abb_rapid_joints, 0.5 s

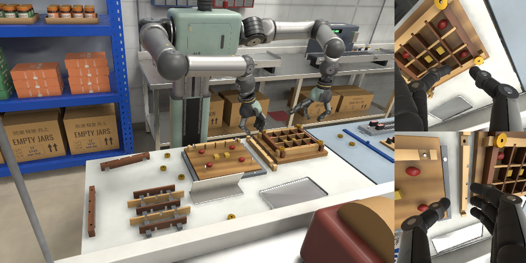R joints 84 4 -95 107 -67 -9 95, 367 148 143, -3 32 -95, -8 94 32, 32, tips 0 -26 145, 23 24 147, 0 24 147, -23 24 147. L joints 133 85 -138 119 -83 0 -6, 378 457 171, 0 -1 -100, 63 78 -1, 28, tips 0 24 145, 23 -101 131, 0 -22 147, -23 -103 129. Torso joints 783. Base. Camera 1255 -424 713, -82 29 -50, 31 95 4
T_ROB_R: MoveAbsJ [84.2,4.4,-95.2,106.8,-67.3,-9.5,94.6], vmax, fine, tool0;
T_ROB_R: g_MoveTo 31.9;
T_ROB_R: Set_thumb [0.0,-25.5,144.9];
T_ROB_R: Set_index [23.0,24.1,146.9];
T_ROB_R: Set_middle [0.0,24.1,146.9];
T_ROB_R: Set_ring [-23.0,23.6,146.8];
T_ROB_L: MoveAbsJ [133.0,85.2,-138.3,119.2,-83.2,0.5,-6.3], vmax, fine, tool0;
T_ROB_L: g_MoveTo 28.3;
T_ROB_L: Set_thumb [0.0,23.9,144.5];
T_ROB_L: Set_index [23.0,-100.7,131.0];
T_ROB_L: Set_middle [0.0,-22.2,146.6];
T_ROB_L: Set_ring [-23.0,-102.5,129.0];
Set_torso [783.0];
Set_base [0.0,0.0,0.0];

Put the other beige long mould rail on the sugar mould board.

T_ROB_R: MoveAbsJ [84.8,1.9,-94.7,104.2,-66.5,-10.4,99.3], vmax, fine, tool0;
T_ROB_R: g_MoveTo 31.8;
T_ROB_R: Set_thumb [0.0,-25.7,144.8];
T_ROB_R: Set_index [23.0,24.2,146.8];
T_ROB_R: Set_middle [0.0,24.2,146.8];
T_ROB_R: Set_ring [-23.0,23.2,146.8];
T_ROB_L: MoveAbsJ [132.6,84.8,-138.2,119.3,-83.1,0.5,-5.5], vmax, fine, tool0;
T_ROB_L: g_MoveTo 28.1;
T_ROB_L: Set_thumb [0.0,24.0,144.5];
T_ROB_L: Set_index [23.0,-103.3,128.4];
T_ROB_L: Set_middle [0.0,-21.6,146.5];
T_ROB_L: Set_ring [-23.0,-103.3,128.7];
